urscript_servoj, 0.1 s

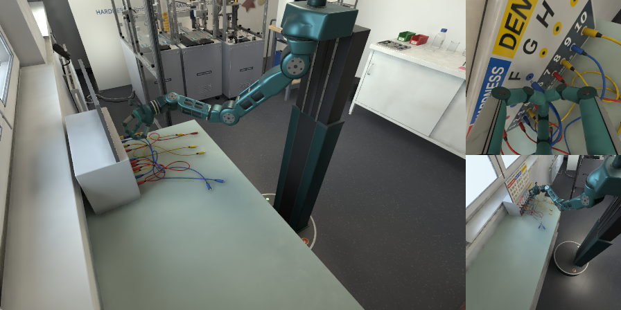R joints 39 38 66 67 -45 116, 678 -313 132, 70 2 -71, -71 -2 -70, 1, tips 0 -5 133, 9 5 137, -9 5 137. Torso joints 689. Base. Camera 753 685 792, -40 -65 -64, -86 50 2
servoj([0.6891, 0.6642, 1.1562, 1.1640, -0.7895, 2.0312])
rq_move(253)
set_thumb([0.000, -0.005, 0.133])
set_index([0.009, 0.005, 0.137])
set_middle([-0.009, 0.005, 0.137])
set_torso([0.689])
set_base([0.000, 0.000, 0.0000])

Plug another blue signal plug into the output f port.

servoj([0.6888, 0.6688, 1.1466, 1.1685, -0.7876, 2.0250])
rq_move(255)
set_thumb([0.000, 0.002, 0.128])
set_index([-0.008, -0.005, 0.122])
set_middle([0.008, -0.005, 0.122])
set_base([0.000, 0.000, -0.0001])
